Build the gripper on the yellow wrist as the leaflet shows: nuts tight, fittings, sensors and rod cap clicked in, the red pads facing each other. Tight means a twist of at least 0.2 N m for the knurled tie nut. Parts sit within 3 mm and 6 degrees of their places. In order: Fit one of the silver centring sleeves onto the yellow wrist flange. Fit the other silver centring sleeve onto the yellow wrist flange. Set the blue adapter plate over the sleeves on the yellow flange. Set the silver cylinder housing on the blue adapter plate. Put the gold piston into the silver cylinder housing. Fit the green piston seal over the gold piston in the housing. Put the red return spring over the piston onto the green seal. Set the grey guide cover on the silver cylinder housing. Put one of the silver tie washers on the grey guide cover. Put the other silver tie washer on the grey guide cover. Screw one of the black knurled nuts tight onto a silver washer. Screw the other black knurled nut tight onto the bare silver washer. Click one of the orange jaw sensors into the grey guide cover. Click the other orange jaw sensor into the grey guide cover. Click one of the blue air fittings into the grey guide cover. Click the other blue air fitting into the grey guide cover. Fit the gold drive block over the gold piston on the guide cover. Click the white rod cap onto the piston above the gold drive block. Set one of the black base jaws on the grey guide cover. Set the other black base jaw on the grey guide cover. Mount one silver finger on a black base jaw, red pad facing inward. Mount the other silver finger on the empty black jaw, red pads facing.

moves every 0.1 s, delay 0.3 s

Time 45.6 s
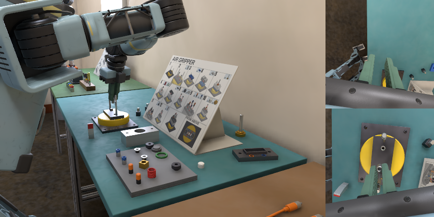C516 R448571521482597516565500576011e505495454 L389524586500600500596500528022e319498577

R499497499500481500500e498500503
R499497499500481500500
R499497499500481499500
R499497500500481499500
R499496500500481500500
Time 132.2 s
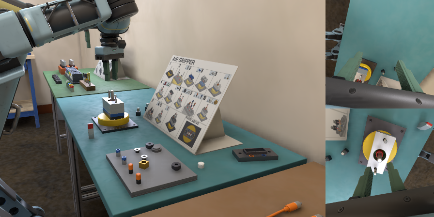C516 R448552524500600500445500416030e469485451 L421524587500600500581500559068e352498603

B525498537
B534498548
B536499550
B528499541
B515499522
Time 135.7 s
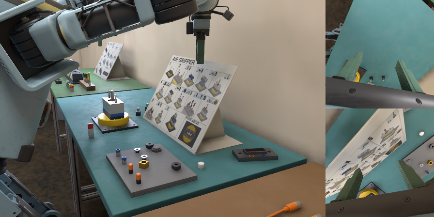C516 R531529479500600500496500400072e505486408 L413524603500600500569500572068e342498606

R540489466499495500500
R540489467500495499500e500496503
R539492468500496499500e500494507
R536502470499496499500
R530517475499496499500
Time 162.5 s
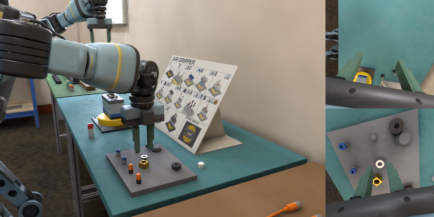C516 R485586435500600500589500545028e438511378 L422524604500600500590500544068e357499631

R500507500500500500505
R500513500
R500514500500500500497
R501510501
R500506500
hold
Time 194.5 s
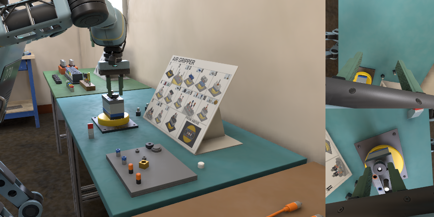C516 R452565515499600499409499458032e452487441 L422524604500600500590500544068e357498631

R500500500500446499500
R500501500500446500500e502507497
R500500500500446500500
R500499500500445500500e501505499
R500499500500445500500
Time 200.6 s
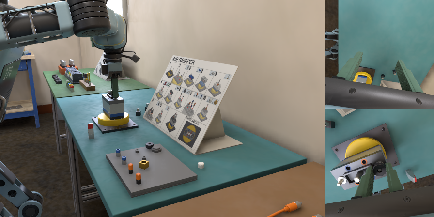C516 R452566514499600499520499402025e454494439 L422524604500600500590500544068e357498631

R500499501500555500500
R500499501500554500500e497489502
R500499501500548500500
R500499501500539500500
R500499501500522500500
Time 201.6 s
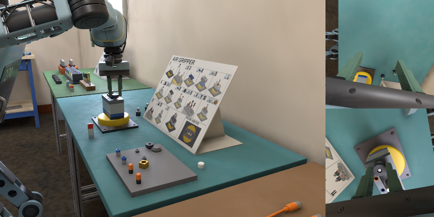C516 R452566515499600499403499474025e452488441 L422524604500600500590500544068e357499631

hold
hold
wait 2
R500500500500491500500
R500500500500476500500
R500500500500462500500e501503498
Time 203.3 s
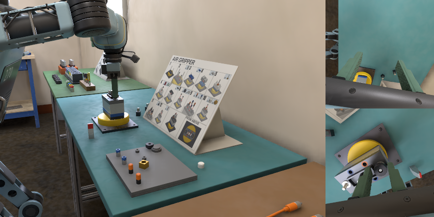C516 R452566515500600500526500403032e454494439 L422524604500600500590500544068e357499631

R500501500499445500500
R500499500500445500500e500502500
R500499500500445500500
R500500500500446499500
R500502500500446500500e501505499
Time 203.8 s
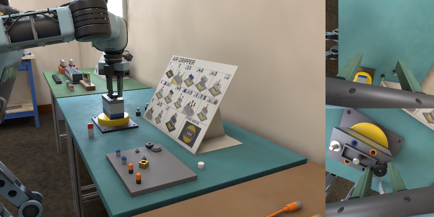C516 R452566515499600499596500472032e454498439 L422524604500600500590500544068e357499631

R500500500500446500500
R500500500500445500500
R500500500500445500500e500502500
R501500500500446500500
R500500500501445500500
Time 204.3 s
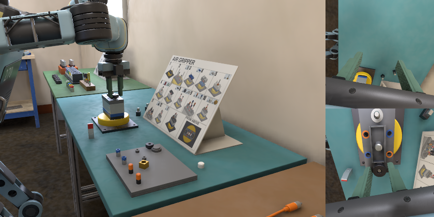C516 R452566515500600499573501569032e455500438 L422524604500600500590500544068e357499631

R500501500500446500500e501505499
R500500500500446500500
R500500500500445500500e500501499
R500499500500445500500
R500500500500446500500
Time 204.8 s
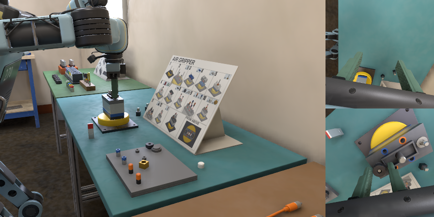C516 R452566515499600499478500598032e455502438 L422524604500600500590500544068e357499631

R500501500500449500500e500501499
R500500500501456500500
R500500500501469500500
R500501499500486500500
hold
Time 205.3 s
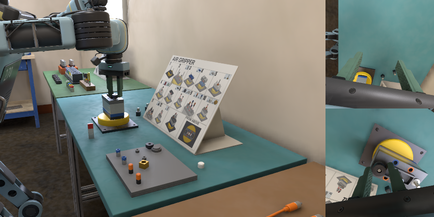C516 R452566515500600499405500533032e455503438 L422524604500600500590500544068e357498631

R500500500500500500500
hold
R500500500500500500468
hold
hold
hold
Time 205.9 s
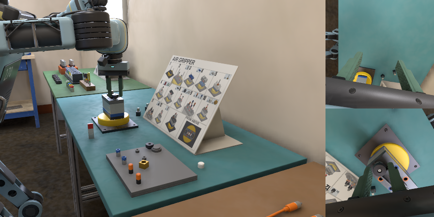C516 R452566515500600500400500505032e455504438 L422524604500600500590500544068e357498631

R500500500500509500500
R500500500500524500500
R500500500500538500500e500496501
R500500500500548500500
R500500500500553500500
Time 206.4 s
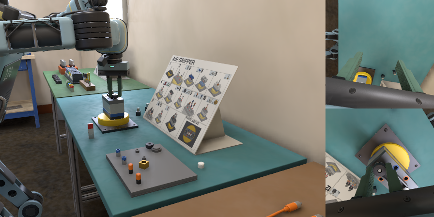C516 R452566515500600500401500510025e455504438 L422524604500600500590500544068e357498631

R500500500500554500500e499495501
R500500500500554500500
R499500501500555501500
R499500501500555501500e500497501
R499500501500555500500
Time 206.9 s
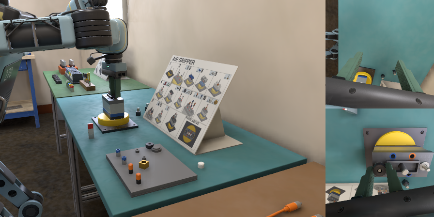C516 R452566515500600500445500583025e455502438 L423524604500600500590500544068e357498631

R499500501500554500500
R500500501500554500500e499494502
R500499501500554500500
R500500501500554500500
R500499501500554500500e500497501
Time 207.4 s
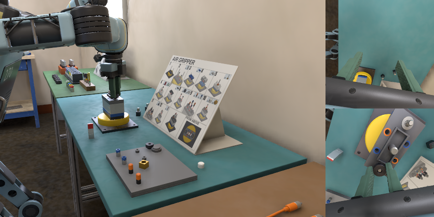C516 R452566515500600499544501590025e455501438 L422524604500600500590500544068e357499631

R500499501500555500500
R500499501500554500500e499494501
R500499501500555500500
R500499501501555500500e499494500
R500499502501554500500
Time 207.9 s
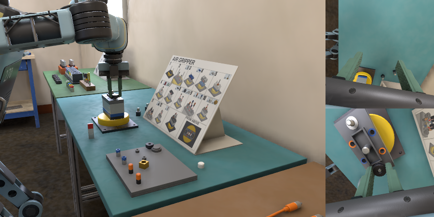C516 R452566514500600499600500508025e455499438 L422524604500600500590500544068e357499631

R500499501500554500500e499494501
R500499501500555500500
R500499501500554500500e498492502
R500499501500555500500
R500499501500554500500e498492503
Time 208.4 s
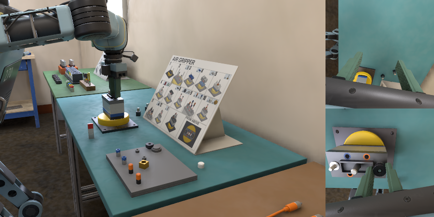C516 R452566514499600499558500418025e454496439 L422524604500600500590500544068e357499631

R500499501500555500500
R500499501500555500500
R500499501500554500500e498492502
R500499501500550500500
R500499501500544500500e497490504
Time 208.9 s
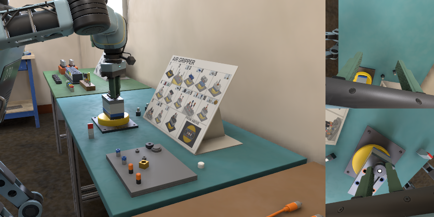C516 R452566514499600499459499409025e453492440 L422524604500600500590500544068e357498631

R500499501500531500500
R500499501500514500500
hold
hold
R500499501500499500514
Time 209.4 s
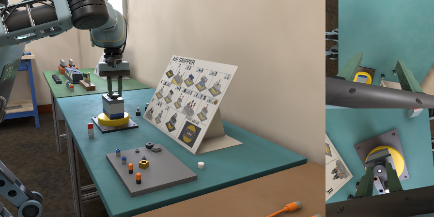C516 R452566514499600499404499471025e452488441 L422524604500600500590500544068e357498631

R500499501500499500508
R500499501
hold
R500500500500497500500
R500500500500484500500
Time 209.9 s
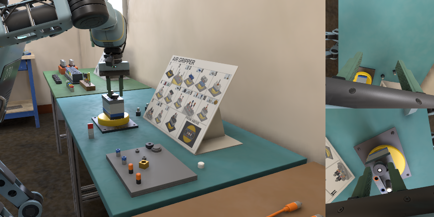C516 R452566515499600499404499474033e452488441 L422524604500600500590500544068e357498631

R500500499500470500500
R500501499500458500500
R500501500500450500500e502507498
R500500500500448500500
R500500500500447500500e502507498
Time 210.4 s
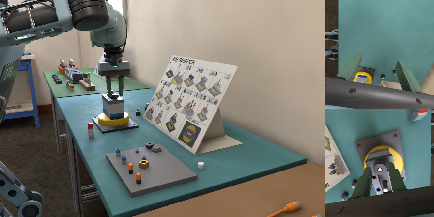C516 R452566515499600499413499451033e453489441 L422524604500600500590500544068e357498631

R500500500500447500500
R500500500500447500500e501505499
R500499500500447500500
R500500500500447500500
R500502499500447500500e501505499
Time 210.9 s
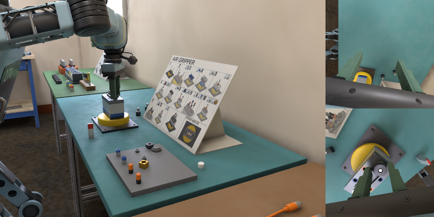C516 R452566515499600499492499400033e454494440 L422524604500600500590500544068e357499631

R500500500501447500500
R500500500500448500500
R500500500500447499500e501505499
R500500500500447499500
R500500500500447500500e500502501
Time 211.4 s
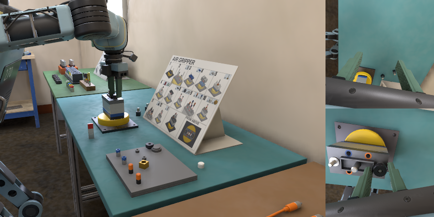C516 R452566515499600500580500440033e454496439 L422524604500600500590500544068e357498631

R500500500500447500500
R500500500500447500500
R500501500500447500500e501505499
R500500500500447500500
R500500500500447500500e500501500
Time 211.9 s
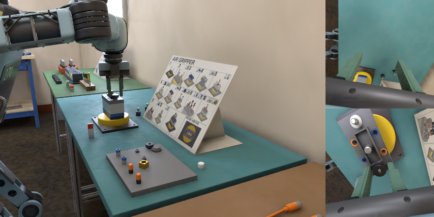C516 R452566515500600500593500536033e455499438 L422524604500600500590500544068e357498631

R500500500500448500500
R500500500500453500500
R500501500500462500500
R500499500501478500500
hold
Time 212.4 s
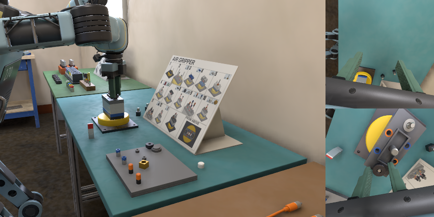C516 R452566515499600499520501598033e455501438 L422524604500600500590500544068e357498631

R500500500
hold
R500501500500500500468
hold
hold
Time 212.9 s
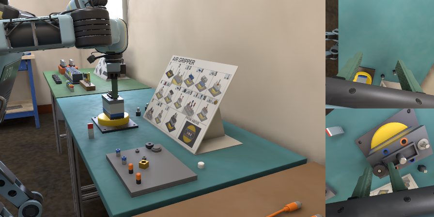C516 R452566515499600500484500599033e455502438 L422524604500600500590500544068e357498631

R500500501
R500500501500503500500
R500500501500516500500e500496501
R500500501500531500500
R500500501500544500500
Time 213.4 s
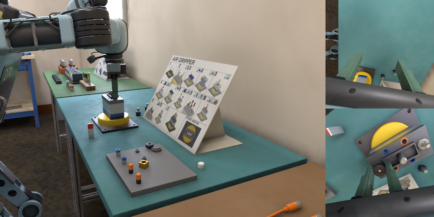C516 R452566515499600500484500599025e455502438 L422524604500600500590500544068e357498631

R500500501499552500500e499495502
R500500501499554500500
R500500501500554500500
R500500501500553500500e499494502
R500500501500554500500
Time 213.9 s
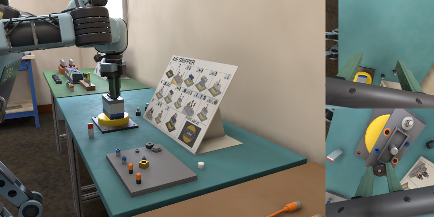C516 R452566515499600500545501590025e455501438 L422524604500600500590500544068e357499631

R500500501500555500500
R500500501500554500500e499495502
R500500501500554500500
R500500501500554500500
R500500501500554500500e499493501
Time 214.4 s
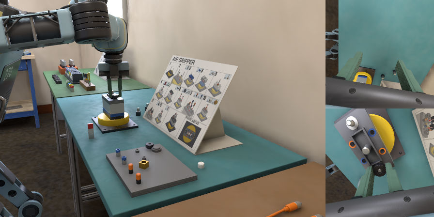C516 R452566515500600499600500508025e455499438 L422524604500600500590500544068e357498631

R500500501500553500500
R500500501500547500500
R500500501500540500500
R499500501500529500500
R499500501501519500500e499495501
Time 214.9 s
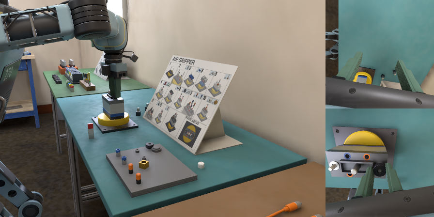C516 R452566515500600499559500420025e454496439 L422524604500600500590500544068e357499631

R499499501501512500500
R499499501500508500500
hold
hold
R500499501501503500500
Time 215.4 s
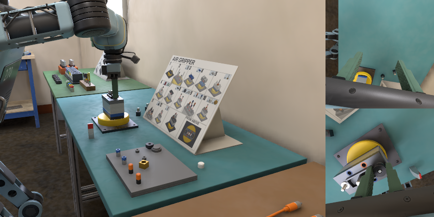C516 R452566514500600499513499401025e454494439 L422524604500600500590500544068e357498631

R500499501501506500500
R499500501500509501500
R499500501500512501500
R500500501500511500500
R500500501500509500500
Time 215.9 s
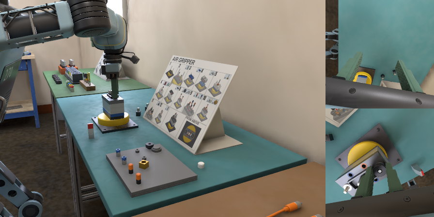C516 R452566514500600499505499400025e454494439 L422524604500600500590500544068e357498631

hold
hold
R500500501501503500500
R500500501501505500500
R500499501500509500500
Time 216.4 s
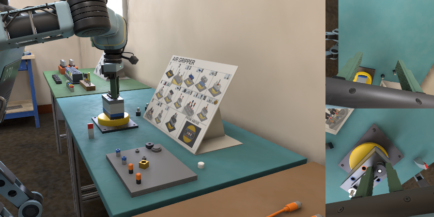C516 R452566514499600499491499400025e454494440 L422524604500600500590500544068e357498631

R500499501500512500500
R500500501500511500500
R500500501501509500500
hold
hold
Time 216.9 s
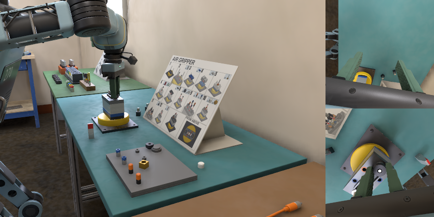C516 R452566514499600499477499403025e454493440 L422524604500600500590500544068e357498631

R500500501500503500500
R500500501500505500500
R500500501500508500500e499496502
R500500501500511500500
R501500501500511500500
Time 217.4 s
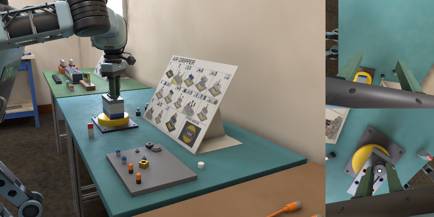C516 R452566515499600499470499405025e454493439 L422524604500600500590500544068e357498631

R501499501500508500500
R501499501500504500500
hold
hold
R500499501501504499500
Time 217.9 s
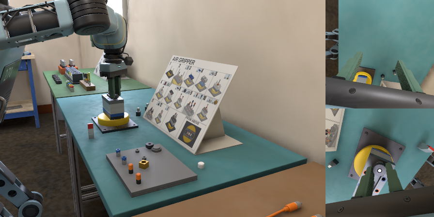C516 R452566515499600499455499411025e453492440 L422524604500600500590500544068e357499631

R500499501501507499500
R501499501500510500500
R501499501500512500500
R501499501500511500500
R500499501500509500500
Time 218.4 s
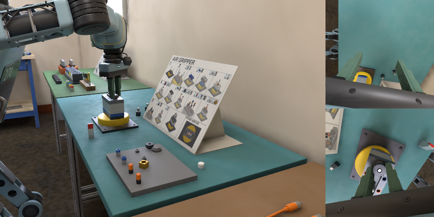C516 R452566515500600499450499413025e453492440 L423524604500600500590500544068e357498631

hold
R501499501501502500500
hold
hold
R501499501500503500500
